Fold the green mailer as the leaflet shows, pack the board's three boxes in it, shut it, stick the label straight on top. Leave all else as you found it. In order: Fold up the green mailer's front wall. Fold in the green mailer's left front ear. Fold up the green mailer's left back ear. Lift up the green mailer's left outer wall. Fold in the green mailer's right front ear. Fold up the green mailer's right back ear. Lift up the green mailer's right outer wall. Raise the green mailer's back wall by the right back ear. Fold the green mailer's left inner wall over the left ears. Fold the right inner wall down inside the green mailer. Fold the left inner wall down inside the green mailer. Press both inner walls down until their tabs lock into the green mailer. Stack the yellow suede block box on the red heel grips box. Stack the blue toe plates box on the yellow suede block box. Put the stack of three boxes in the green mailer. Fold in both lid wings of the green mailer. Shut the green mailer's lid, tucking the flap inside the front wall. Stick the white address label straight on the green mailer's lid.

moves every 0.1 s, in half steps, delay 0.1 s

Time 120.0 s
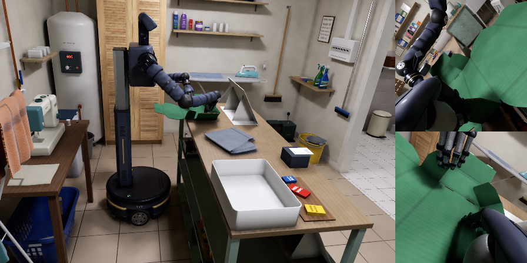C523 R536688774489599504487495599096t515484621i521604625m504607625r488607621l472604602e496639691 L500674806520596482487521597000t517460624i521448625m504447625r487452621l473451610e423646874

L557514509497498518500
Rt498509501 L555522511498500518500t499483494i498513495r500501500
L551528510498500518500
Rt498509502 L547532509497498518500
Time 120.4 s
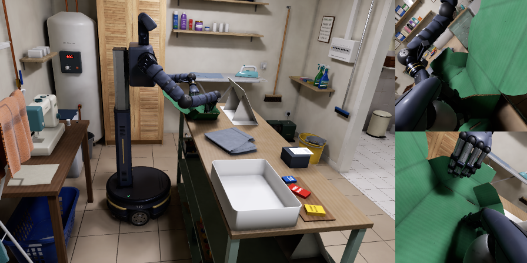C523 R536688774489599504487495599096t515484621i521604625m503607625r488607621l472604602e496639691 L508676807507598480484521596000t518459624i521447626m504446626r488453621l473451610e434647870

L543536508497498516500t498485494i500514494m501508496r500501500
Rt498509502 L537538507499500516500
Rm501479502 L529536506499500514500
Rt498510502 L522540504
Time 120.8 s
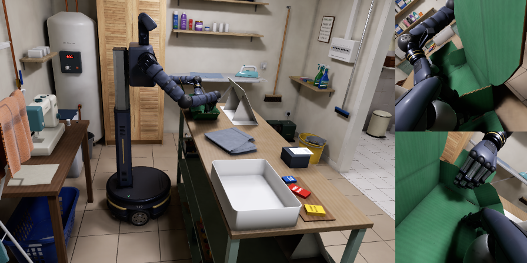C523 R536688774489599504487495599096t515483621i521604625m504606625r488607621l472604602e496639691 L515681808495597477481521596000t517459624i520447626m504446626r488454621l473451610e443647866

L516548503
L512550502
L508548502t497485494r500501499
Rt498510502 L506550503t501483493i499512495m500506497
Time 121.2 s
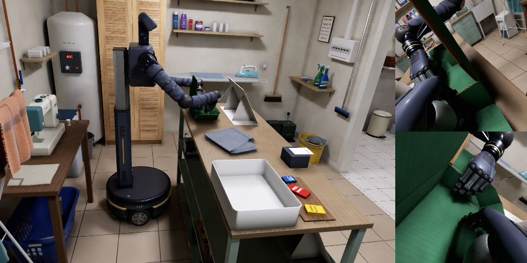C523 R536688774489599504487495599096t515484621i521604625m504607625r488607621l472604602e496639691 L517686808492597476481522596000t517459624i521447626m504446625r488454621l473451610e445648863

L506546503
R498536487m501478503 L506546501503498507500
R500514488 L508544502502498513500
R504480491 L508542502501500516500
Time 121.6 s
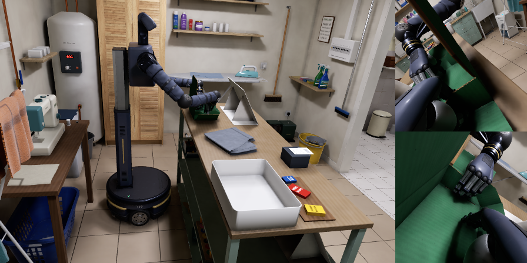C523 R536688774489599503487495599096t513486621i521604625m503606625r488607621l472604602e496639691 L517688809492597476480522596000t516457623i520446626m504444625r488455620l473451610e445648863

R510436492t501502501m502483501 L508542502501500516500
R513400498t502496500m501505499 L506542501501498515500
R512390500t502495500m500517498e529454487
R513404474504504501500m499518498e513462464
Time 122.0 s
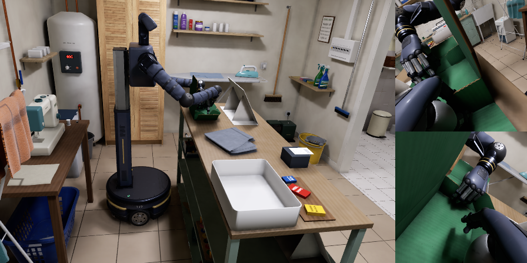C523 R535675772487599501487497599089t514492623i521604625m505588628r488607621l472604602e499635688 L517688809485596474479522595000t517458623i520446626m504445624r488457619l473451610e448647862

R513424435514510501500e486480426
R510450398520516502500m500505499e456494393
R508468375524520501500
R509478369526522501500m500501500
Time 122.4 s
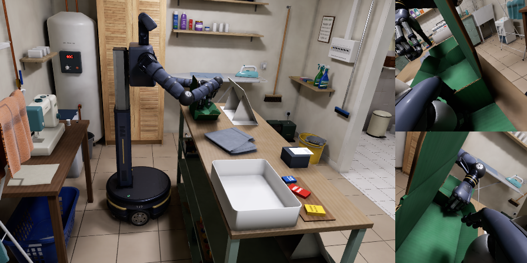C523 R536657760488599511494488599096t515488623i521604625m504606625r488607621l472604602e497630674 L517688809485595474479522595000t517458623i520446626m504445624r488457619l473451610e448647861

R509482369526522501500
R524490389519532506500
R546504413511546518500
R565516448500554529500
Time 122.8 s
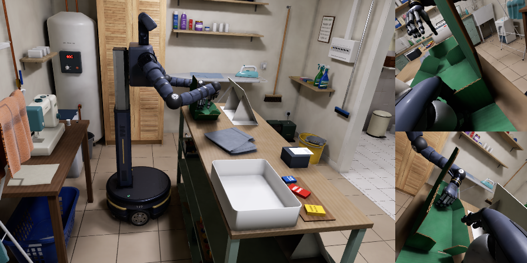C523 R537652734492595530513471595096t515488623i521604625m504607625r488607621l472604602e480628651 L517688808485595475479522595000t517458623i520447626m504445624r488457619l473451610e448647861

R574524476493556533500
R575528494491556535500
R574530498489554535500
R565526499490546529500
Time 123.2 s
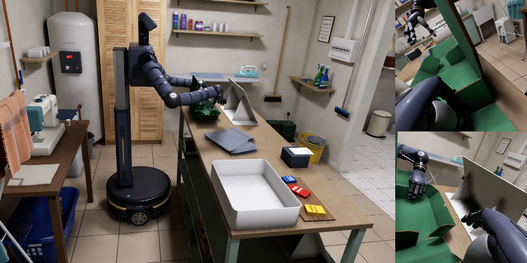C523 R550655726484593534555480581096t515488623i521604625m504607625r488607621l472604602e480626650 L517688809485595474479522595000t517458623i520447626m504445624r488457619l473451610e448647861

R551520500492536521500
R533514500495522513500
R518510502
R512506502
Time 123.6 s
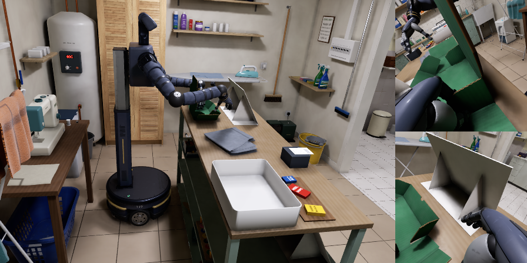C523 R559658725477591534577495563096t515488623i521604625m504607625r488607621l472604602e485625654 L517688808485595474479522595000t517458623i520447626m504445624r488457619l473451610e448647861

hold
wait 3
R510508502
hold
hold
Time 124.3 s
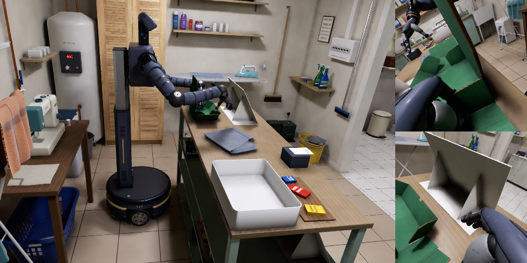C523 R559658725478591534577495563096t515488623i521604625m504607625r488607621l472604602e485625654 L517688808485595474479522595000t517458623i520447626m504445624r488457619l473451610e448647861

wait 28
R519536496t500508502i500497501m500496500r500496500l500498501
R529564489t500510502i500488501m500488500r500487500l500491505
R527576495m500488500r500487500l500492504e503518517
R521570508t500505500i500496499m500495500r500495500l500493504
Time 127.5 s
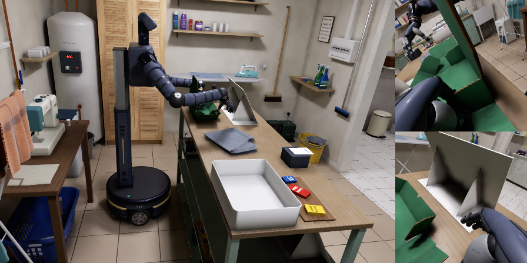C523 R561664724477591534577495563091t515494624i521599626m504601625r488601621l472601604e485627656 L517688808485595474479522595000t517458623i520447626m504445624r488457619l473451610e448647861

R511552535494502501500t500503500i500499499m500496500r500497500
R505534560492502500500t500503500
R498518571494500499500m500499500
R494510572496498499500t500511501i500494501m500497500
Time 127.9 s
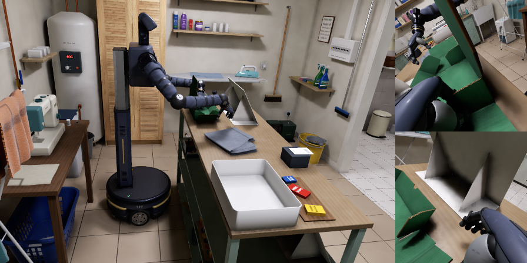C523 R563675731478592532578497563078t515500625i521592625m504593625r488593621l472594607e487631661 L517688808485595475479522595000t517458623i520447626m504445624r488457619l473451610e448647861

R485508566487500502500t501519500i500490501m500495500
R476510560477500504500
R477508553477498502500t500491499i500505499m500502500
R479506545480498500500t501484499m500503500
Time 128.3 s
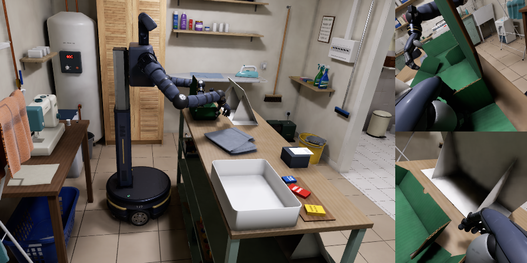C523 R558675744477595523577504563056t514515625i521583626m504589625r488593621l472594607e491632667 L517688808485595475479522595000t517458623i520447626m504445624r488457619l473451610e448647861

R476502530482500507500t501482499 L505542505502498513500
R464502526487498516500t500490498i502506500 L507542507500498518500
R460502527488494520500t500494499i505505500 L509542508499498526500i500513495r500497502
R463498534487492524500t500499500i507500501r500497500l500498501 L508542510498500532500
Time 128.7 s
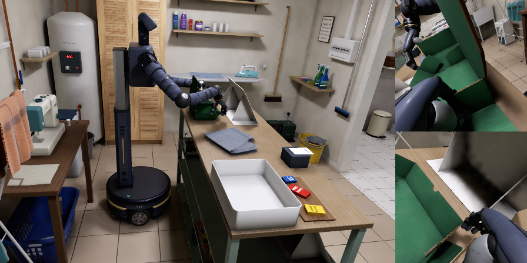C523 R552675748474596510578515561079t515497624i515591625m504592625r488593621l472594607e494631670 L518687808481595474479522595000t518459623i520447626m504446624r488457618l473451610e449647861

R475498542488490530500t500508501i508494501m501497500r500493500l500494502 L509542508497500536500
R494498542487490534500t501515502i506493501m501496500r500501500l501500500 L507542505497500534500r499493504
R509490536485494536500t502519501i501494500m502498499l500502499 L503542507499498524500
R513486535485496536500t502512501i500498501m501500500r500502500 Lr498491506
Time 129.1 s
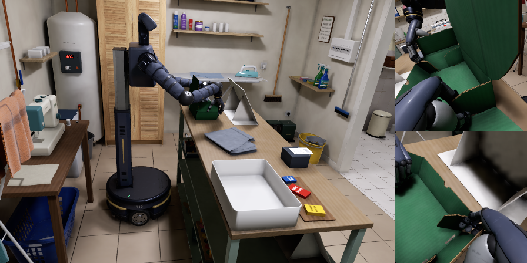C523 R546673753456590501572534561072t514501624i521587626m503589625r488589621l472590609e499629677 L519687809466590472476520595000t518461624i521449625m504448623r489460615l473451610e457645857

R512488545490498531500t501505500i500496500m501498500r500498500l500492501 L498542508
R505496556496498522500m500497500r500499500l500489502
R499508557499498504500t502499499m500498500r500499500
R494514552503500486500t503500500i500500499l500497500
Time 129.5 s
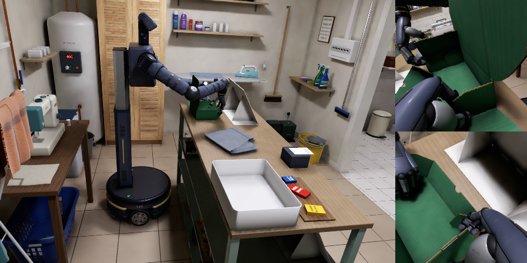C523 R546669761439579493562553558060t512509625i521582626m504586625r488591621l473585609e506625693 L519687809464589472475520595000t518461624i521449625m504448623r489460615l473451610e457644857

R492520539505500476500t504501500i500501500r500499500
R493522523505500473500t503501500m500501500e485516471
R497518504507500477500t504501500i500501500e485510462
R503510486505500485500t504498500i500508500m500506500r500503500l500505500
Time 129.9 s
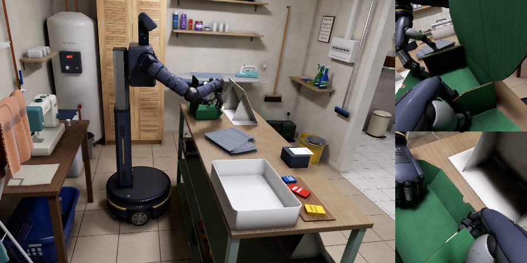C523 R544672768452588495569541559063t511506624i521583625m504585625r488589621l473582609e505627692 L519687809464589472475520595000t518461624i521449625m504448623r489460615l473451610e457644857

R507508473502500490500l500511498
R510508467502500492500
R511508476t499499501
R508512489l500502500
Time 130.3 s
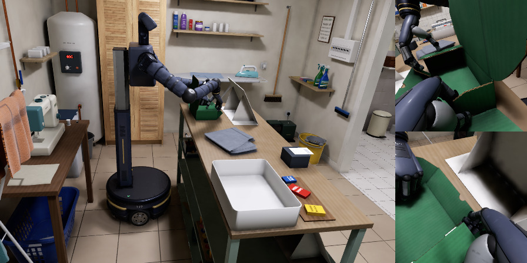C523 R544671764461592497573533560071t516504624i521590626m504590625r488592621l473592608e502628684 L519687809464589472475520595000t518461624i521449625m504448624r489460615l473451610e457644857

R506512499500500500500t499499500
hold
hold
R519514498502494500500
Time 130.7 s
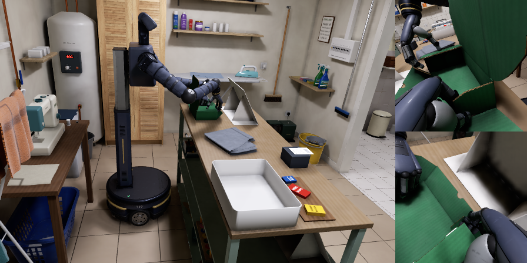C523 R544671763462593497573532560072t515504624i521591626m504591625r488592621l472594607e502628683 L519687809464589472475520595000t518461624i521449625m504448624r489460615l473451610e457644857

R527516495502490498500
R525522495501494496500
R517528497501498496500
R510532500
